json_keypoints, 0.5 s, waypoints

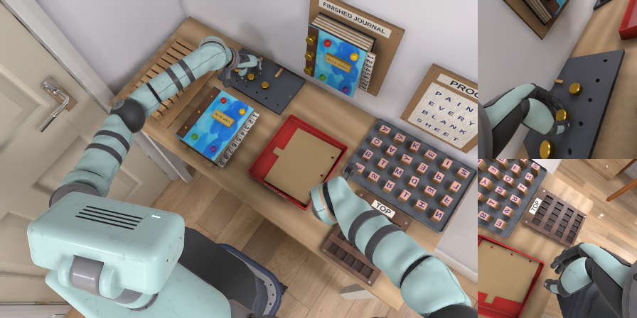R 394 -160 162, 29 64 -71, -28 -65 -71, 20, tips 13 23 104, 20 56 105, 5 56 105. L 682 220 23, 0 0 -100, -88 48 0, 18, tips 13 -24 104, 20 -54 105, 6 -55 105. Base. Camera 163 -223 1029, 24 29 -92, 54 -83 -12
{"right": {"points": [359.1, -237.7, 247.0, 399.3, -147.4, 176.2, 388.0, -173.4, 147.9], "thumb": [13.0, 23.4, 104.0], "index": [19.6, 56.2, 104.9], "middle": [5.4, 55.9, 105.4]}, "left": {"points": [682.0, 219.5, 143.2, 665.8, 229.0, 23.2, 698.7, 210.8, 23.2], "thumb": [12.9, -24.0, 103.8], "index": [20.0, -53.8, 104.7], "middle": [5.5, -54.7, 104.6]}, "base": [0.0, 0.0, 0.000]}

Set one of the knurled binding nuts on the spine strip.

{"right": {"points": [358.9, -237.7, 247.1, 399.2, -147.3, 176.4, 387.8, -173.5, 147.9], "thumb": [13.0, 22.6, 103.8], "index": [19.6, 56.1, 104.9], "middle": [5.4, 56.4, 105.2]}, "left": {"points": [682.2, 219.5, 176.5, 672.6, 225.4, 56.5, 692.4, 214.5, 56.5], "thumb": [13.0, -32.2, 101.8], "index": [18.8, -49.1, 103.7], "middle": [4.8, -49.5, 102.9]}}
